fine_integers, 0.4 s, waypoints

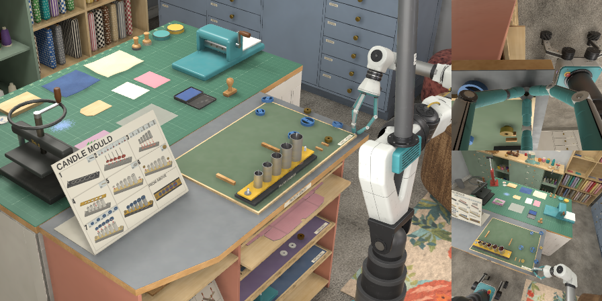R 393 -431 877, -3 47 -88, -87 43 25, 10, tips 0 -11 199, 10 5 200, -11 7 200. Base. Camera -684 1620 2275, 54 -64 -55, -76 -65 1
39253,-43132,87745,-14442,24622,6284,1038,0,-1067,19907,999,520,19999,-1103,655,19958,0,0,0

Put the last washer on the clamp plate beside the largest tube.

40373,-38501,91459,-16295,23994,5021,0,0,-458,19685,-199,-83,19600,-156,128,19599,4,6,0
